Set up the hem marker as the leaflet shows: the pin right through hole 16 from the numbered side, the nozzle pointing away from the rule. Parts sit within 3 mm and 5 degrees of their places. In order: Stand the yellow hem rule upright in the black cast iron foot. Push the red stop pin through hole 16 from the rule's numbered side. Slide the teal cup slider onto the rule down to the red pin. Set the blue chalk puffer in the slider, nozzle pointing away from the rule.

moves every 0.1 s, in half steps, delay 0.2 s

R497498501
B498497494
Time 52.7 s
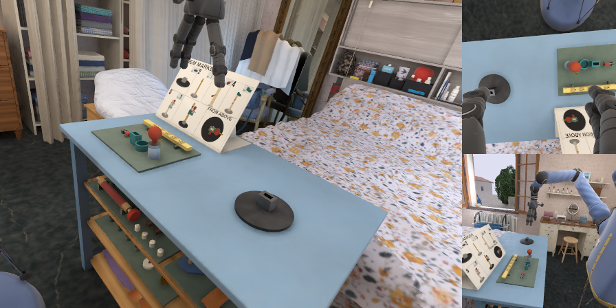C525 R486527414500600500437500577152t500408677i515590678m485590678e475421306

B494490479
B489482462
R497494490 B485476449
B483473443
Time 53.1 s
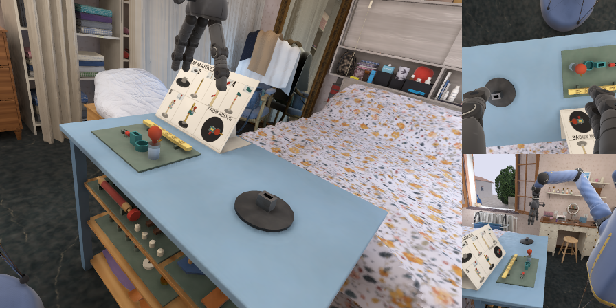C525 R489527404500600499440501580152t500408677i515590678m485590678e474421299

B484474446
B487479456
B492487473
hold
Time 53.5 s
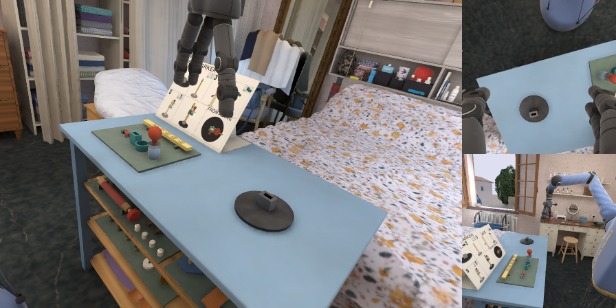C525 R495526362499600500453499589152t500408677i515590678m485590678e463421262

hold
hold
hold
hold
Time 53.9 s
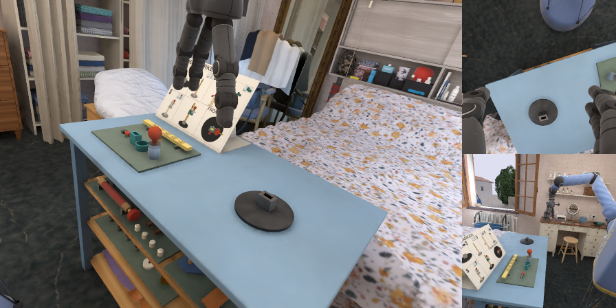C525 R495527356499600499456500590152t500408677i515590678m485590678e459421253

hold
hold
hold
R494486513500496500500t500507500i500493500m500493500
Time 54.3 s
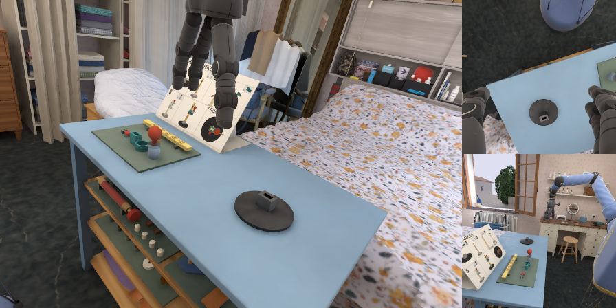C525 R495527355499600500456500590152t500408677i515590678m485590678e459421252

R489476526503490499500t500512500i500488500m500488500
R485468545503484499500t500511500i500489500m500489500
R479466562504476499500t500509499i500490499m500490499
R476470576506472500500t500507500i500489500m500489500e500482544
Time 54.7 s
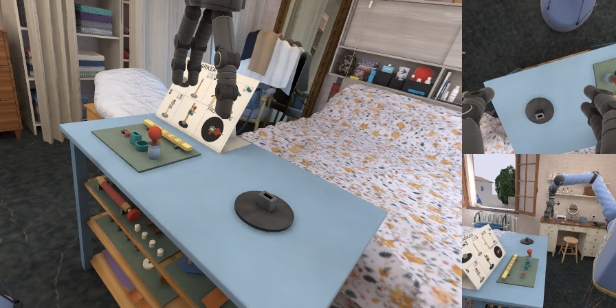C525 R494524359500600501452499588140t500417677i515580679m485580679e458420254

R474474582507470498500t500506500i500489500m500489500e500482549
R474480584507468498500t500506500i500488500m500488500e504488550
R473486586507468498500t500507500i500489500m500489500e510494552
R473492586506468500500t500507500i500489500m500489500e512498551
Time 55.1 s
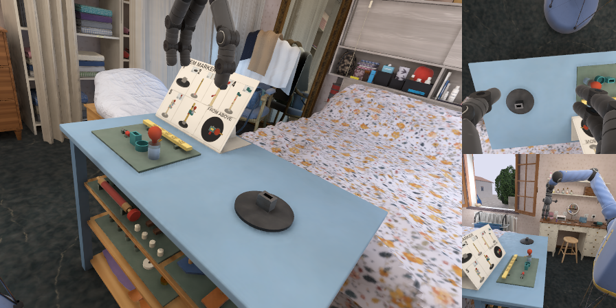C525 R489518376500600504434497575118t500427677i515568678m485568678e458415264

R472496588508468501500t500508500i500488500m500488500e514500553
R472502588509468499500t500509500i500488500m500488500e514504553
R475504586509470499500t500509500i500488500m500488500e515506554
R475508585509470499500t500509500i500490500m500490500e517508556
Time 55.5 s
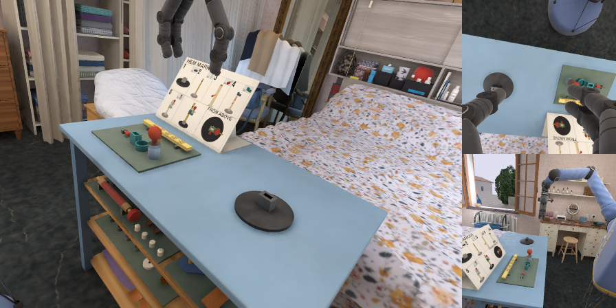C525 R484517395498600508418494557095t500436677i515553678m485553678e459413278

R474512584509468499500t500509500i500495500m500495500e517510556
R474518584507468498500t500509500i500497500m500497500e516514558
R474520584507470498500t500511500e517516561
R475524585509470499500t500502499i500496499m500496499e518518559
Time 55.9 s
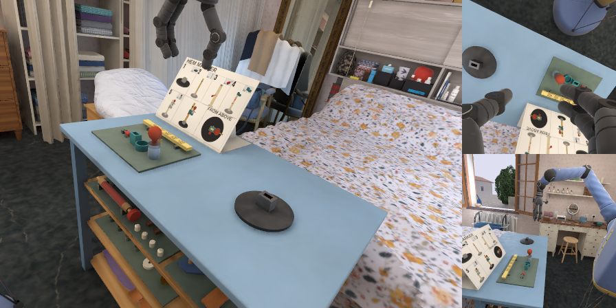C525 R479520413497599512407492535074t500447677i515543678m485543678e461413291

R476528583509468499500t500508499i500491499m500491499e517520561
R477534581509468499500t500502500i500499500m500499500e517524563
R478536577509470499500t500510499i500496500m500496500e515526560
R477540574509470499500t500501500i500504500m500504500e515528560
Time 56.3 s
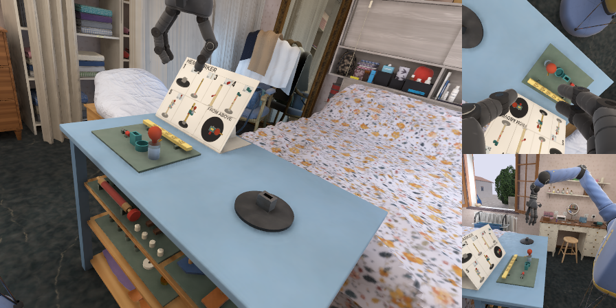C525 R474526431494599516401492512060t500455676i515538678m485538678e464415306

R477544573507468498500
R478550571507468498500i500504500m500504500
R481556569509470499500
R483560564509470499500
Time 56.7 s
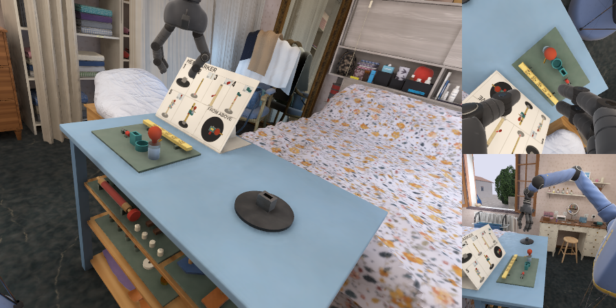C525 R469535448490598518401492488060t500458676i515540678m485540678e465420321

R484562558509470499500e514538558
R484570554507468498500e514540558
R486572548507468498500e515546554
R488578542509470499500e517550548
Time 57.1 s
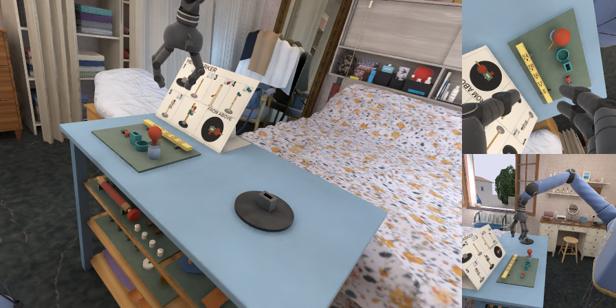C525 R466549461486597520407494465061t500457676i515541678m485541678e468427335

R490582537509470499500e518552546
R492584529507470498500e517552544
R495584521507470498500e516552539
R495578513507472498500e516550533
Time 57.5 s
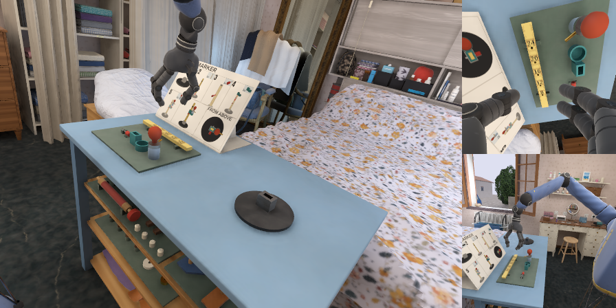C525 R463568471481596521419497441061t500457676i515541678m485541678e471439349

R497568508507478498500e515544524
R496550505504484499500e513534519
R497532501503490499500e508524513
R497514501e506516506
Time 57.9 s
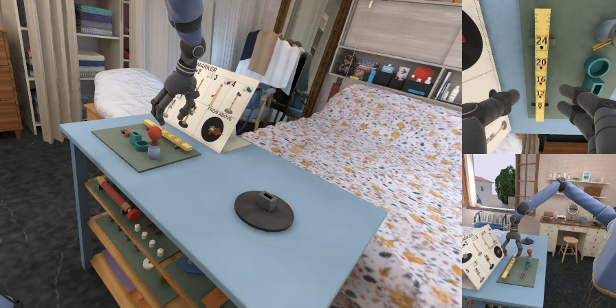C525 R463583473478595521430499428061t500457676i515541678m485541678e473446354

Re503510503
hold
hold
hold
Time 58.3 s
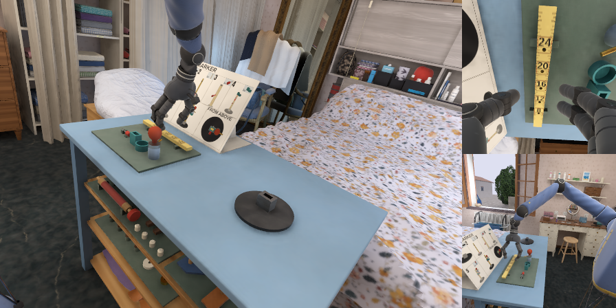C525 R462586473477595521432500426061t500457676i515541678m485541678e474449355

hold
hold
R496496499
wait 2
R497498501
hold
R497502501t500508500i500492500m500492500
R498510499t500512500i500488500m500488500
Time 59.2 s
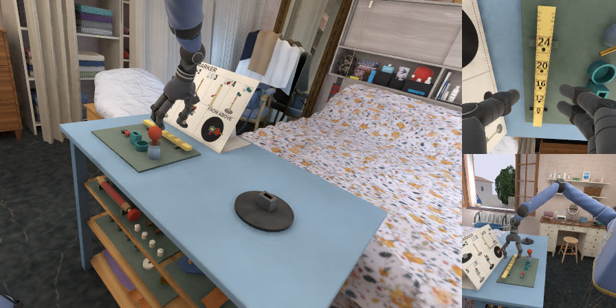C525 R462585473477595521432500426061t500457676i515541678m485541678e474448355

R497518497t500511500i500489500m500489500
R497526497t500505499i500496499m500496499
R497528497t500502500i500498500m500498500
R497530497499500502500t500505499i500497500m500497500
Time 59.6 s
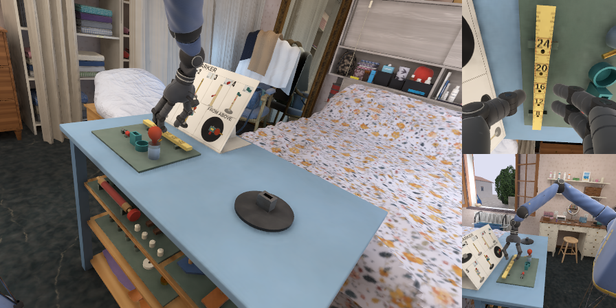C525 R462588473477595521432500426039t500468676i515531678m485531678e474450355

R496524499t500512497i500491498m500491498
R498520499t500502500i500499500m500499500
R498514499t500496502
R498512499e498506512
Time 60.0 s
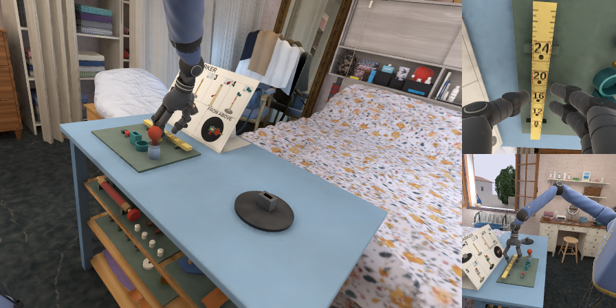C525 R462595472476595521432499426026t500476674i515525677m485525677e476454356

R497510501i500502501m500502501e496504511
R497506501t500499500e501512509
R497504501
hold
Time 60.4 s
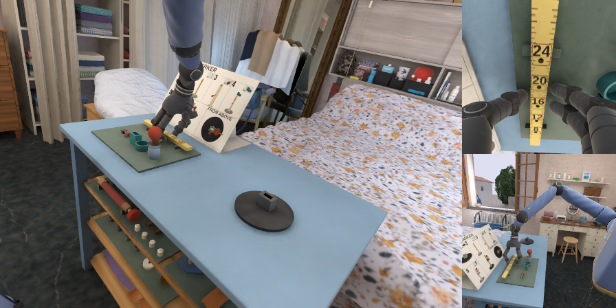C525 R462597472476595520432499426035t500470677i515528677m485529678e476455358

hold
R497504501501500498500t500505500i500497501m500495500
hold
Rt500505500m500495500
R499504502t500505500i500496501m500495500
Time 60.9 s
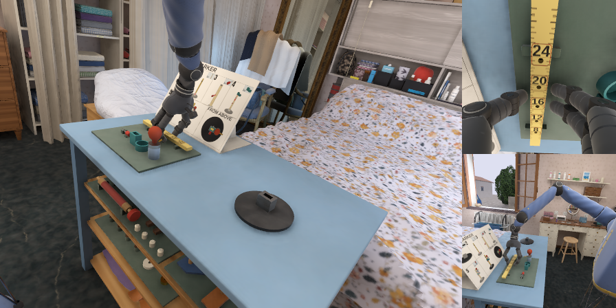C525 R462597472477595520432499426034t500471677i515528677m485528678e476455358

Rt500505500m500495500
Rt500505500i500495500m500495500
Rt500501500i500494500m500499500
hold
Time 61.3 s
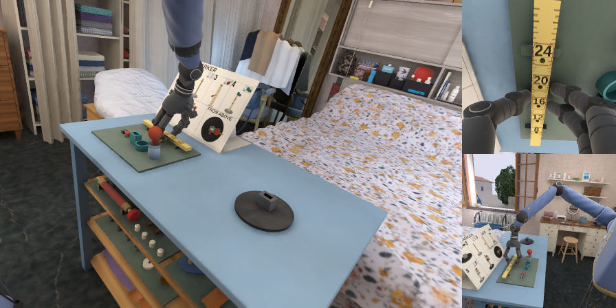C525 R462597472477595520432499426025t500477677i515527678m485522678e476455358

hold
Ri500494500
hold
hold
Ri500494500
hold
Ri500494500
Rt500500499i500494499m500500499
Ri500493499
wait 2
Rt500508497i500494498m500495498
Rt500516494i500489496m500488496
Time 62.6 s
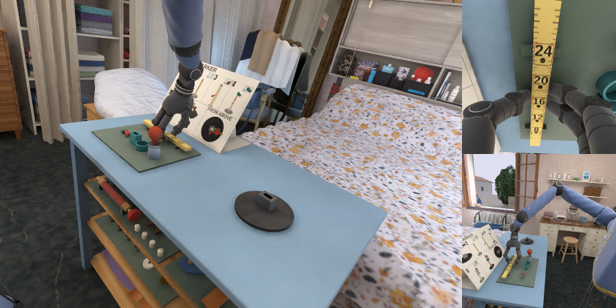C525 R462597472477595520432499426023t500477676i515522678m485522678e476455358

Rt500522491i500483494m500483494
R499498502t500520492
R499490502
R497476501
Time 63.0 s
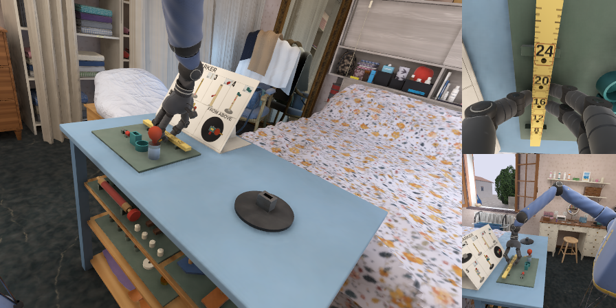C525 R462597472477595520432499426018t500480675i515521677m485521677e476455358

R496460499t500514494i500488496m500488496
R496452499t500513495i500489496m500489496
R498456499t500514495i500488496m500488496
R497470501t500516493i500486495m500486495
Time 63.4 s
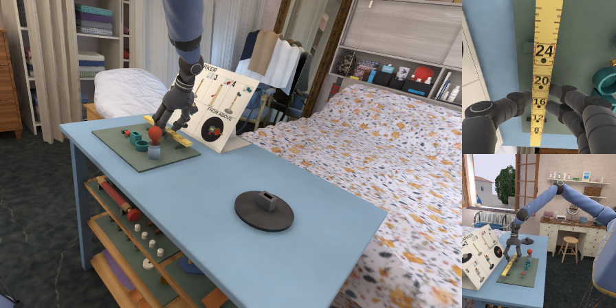C525 R462592472477595521432500426018t500480676i515521677m485521677e476453356

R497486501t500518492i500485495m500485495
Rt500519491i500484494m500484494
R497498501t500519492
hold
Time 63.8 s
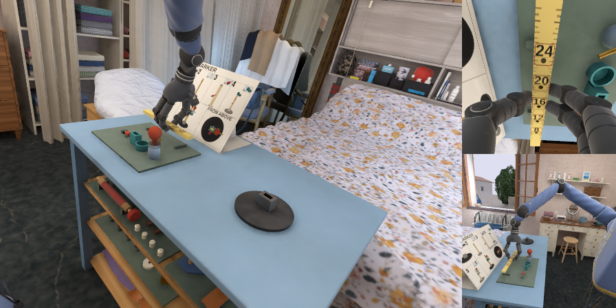C525 R462587472477595521432500426018t500480675i515521677m485521677e475449355

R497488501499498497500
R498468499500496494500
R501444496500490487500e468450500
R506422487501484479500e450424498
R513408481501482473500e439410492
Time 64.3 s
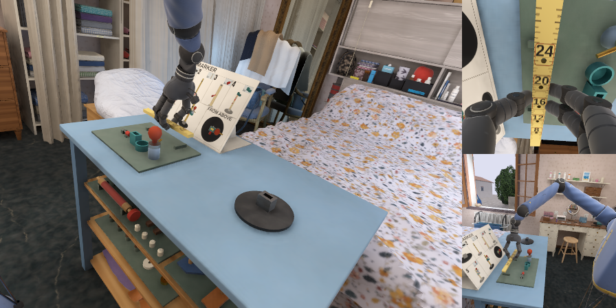C525 R462584472479596520433501425018t500480675i515521677m485521677e473447355

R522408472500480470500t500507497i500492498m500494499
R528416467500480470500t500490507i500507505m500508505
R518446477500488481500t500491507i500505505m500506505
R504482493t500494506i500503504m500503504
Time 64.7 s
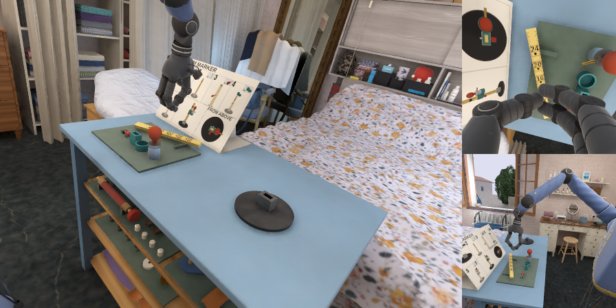C525 R466566468494598519445513417000t500496669i515508673m485508673e461428351

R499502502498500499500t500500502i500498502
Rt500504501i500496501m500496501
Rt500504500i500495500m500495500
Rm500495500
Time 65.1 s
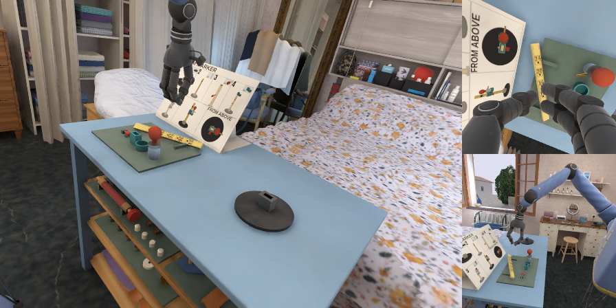C525 R469560465501598519451517415001t500488677i515512678m485513678e456421349

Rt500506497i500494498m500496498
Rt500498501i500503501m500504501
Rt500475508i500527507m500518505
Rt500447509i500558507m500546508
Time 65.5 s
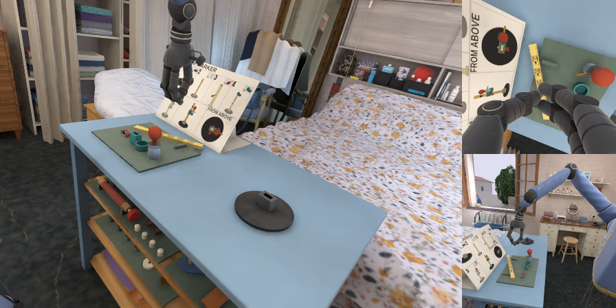C525 R469560465501598519451517415000t500492676i515507678m485507678e456421349

Rt500433502i500560503m500571501
Rt500445495i500556493m500561495
hold
Rt500482494i500520494m500517495
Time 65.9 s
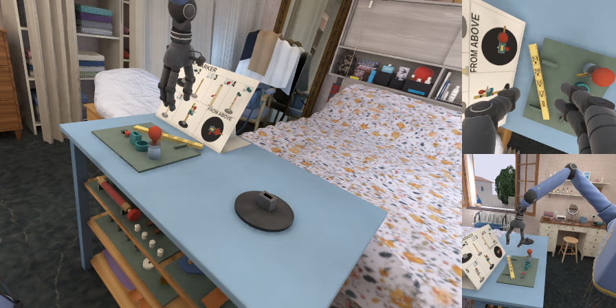C525 R469560465501598519451517415086t500444686i515555686m485551686e456421349

Rt500490496
Rt500496497i500501499m500501499
R494492504500504500500t500508499i500490500m500489500
R488484511500512500500t500512500i500489500
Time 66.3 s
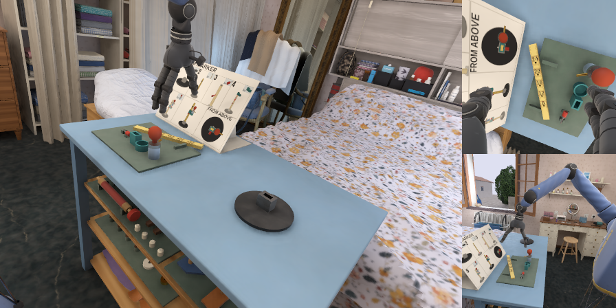C525 R469560465501598519451517415152t500410678i515589679m485590678e456421349

R484478516499522502500t500512499i500490499m500490499
R482478515499530504500t500509499i500490499m500490499
R485482514501534504500t500507500i500489500m500489500
R485484514501538503500t500506500i500488500m500488500
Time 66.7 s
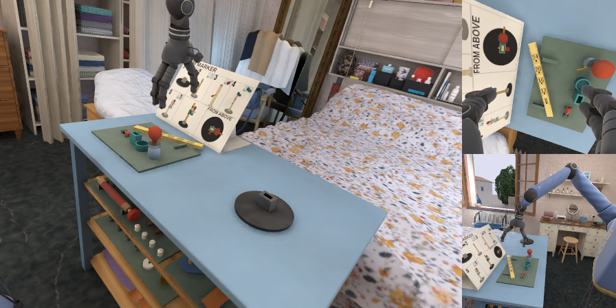C525 R467557467502598519443517419135t500420677i515578679m485578679e455421350

R485484514499538502500t500506500i500488500m500488500e495504515
R484484516499538504500t500507500i500489500m500489500e494504519
R484486516499538504500t500507500i500488500m500488500
R482490515499536504500t500508500i500488500m500488500
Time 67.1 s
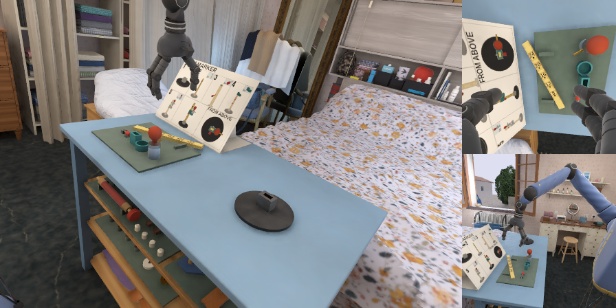C525 R464554469504598518423515438112t500429677i515564678m485564678e455421351

R482492515501536504500t500509500i500488498m500488498
R483496518501538504500t500509500i500488492m500488492
R484504516499538502500t500510500i500488486m500488486
R485512514499538502500t500509500i500488485m500488485e499520529
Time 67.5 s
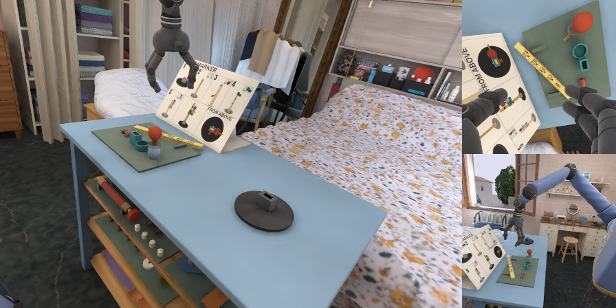C525 R461552473506598516407512466085t500440677i515547677m485547677e455424355

R485516512499538504500t500511496i500489490m500490490e502522526
R490518509499538504500t500512489i500496495m500497495e507524523
R494520506499538504500t500512485i500498498m500498498
R492522504499538504500t500512486i500498499m500498499
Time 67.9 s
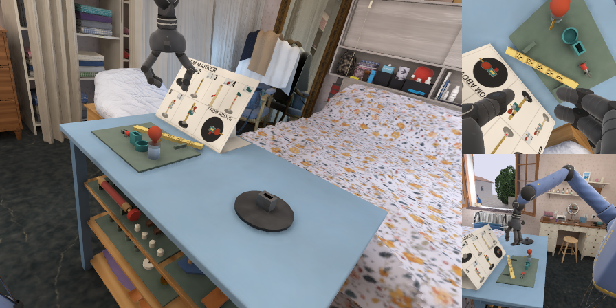C525 R459554475508599514401509491060t500451676i515533662m485533662e455427359

R492520504501536503500t500509493i500499500m500499500
R495520502501536503500t500500504i500497500m500498500
R497522503499538504500t500495504i500499500
R497522503499538504500t500500497e508528520
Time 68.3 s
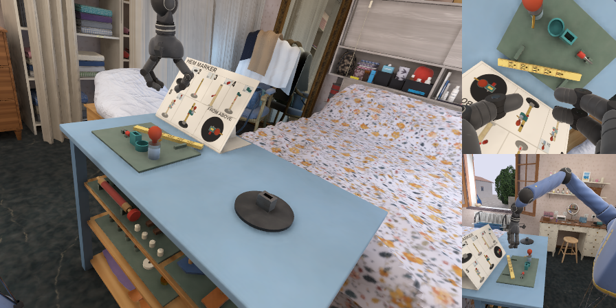C525 R458559476509599511402507519041t500467659i515530660m485531660e457432363

R497522503499538504500t500504495e509526518
R496518501499538502500
R496520501501538503500t500503499
R497522501501538504500
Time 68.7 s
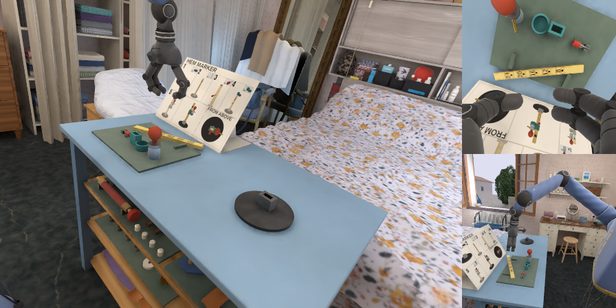C525 R457564477509599508412504546041t500466660i515529660m485529660e459438367

R499522502499538504500
R497522501499538504500
R497520501499536502500e509528511
R498522499499538502500e509530511
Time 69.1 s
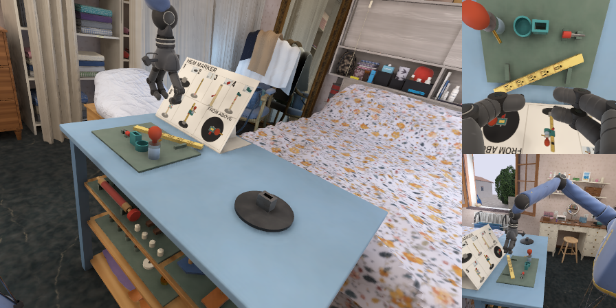C525 R457569477508600506429502570038t500469659i515529660m485529660e463444369

R498522499501538504500e513532511
R500522500501538504500
R500520500499538504500
R497520501499538504500
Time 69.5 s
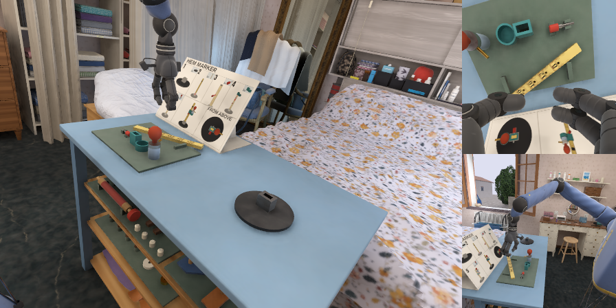C525 R457574477507600503452500588038t500469659i515529660m485529660e465450371

R498520499499536502500
R498522499501536503500
R498522499501536504500
R500520500499536504500e511532506
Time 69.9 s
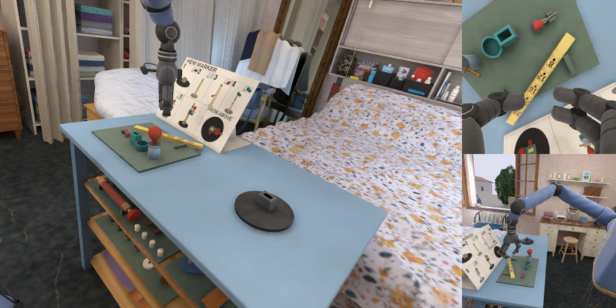C525 R457579477505600501479500598038t500469659i515529660m485529660e468457373

R498518499499534502500e506524506
R497516501499530502500
R497518501499530502500
R500520500501528503500
